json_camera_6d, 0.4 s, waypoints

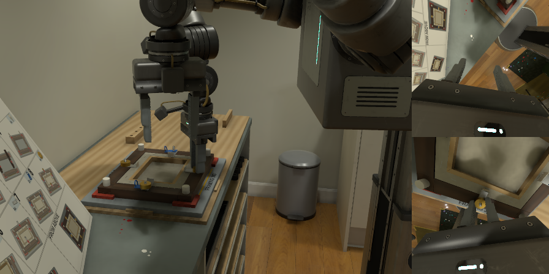R -19 68 1089, -1 95 32, -38 -30 87, 22. L -59 -8 759, -1 95 32, 97 -7 22, 64. Base. Camera 472, 1 -95 -32
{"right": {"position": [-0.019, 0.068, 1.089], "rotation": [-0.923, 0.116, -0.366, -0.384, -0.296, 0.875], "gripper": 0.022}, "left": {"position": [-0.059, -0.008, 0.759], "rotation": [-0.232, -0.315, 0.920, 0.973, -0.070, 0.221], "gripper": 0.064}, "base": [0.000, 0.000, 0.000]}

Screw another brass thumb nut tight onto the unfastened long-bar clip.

{"right": {"position": [-0.018, 0.067, 1.088], "rotation": [-0.890, -0.154, 0.429, 0.455, -0.280, 0.845], "gripper": 0.016}, "left": {"position": [-0.059, -0.007, 0.759], "rotation": [-0.232, -0.314, 0.921, 0.973, -0.070, 0.221], "gripper": 0.064}, "base": [0.000, 0.000, 0.000]}
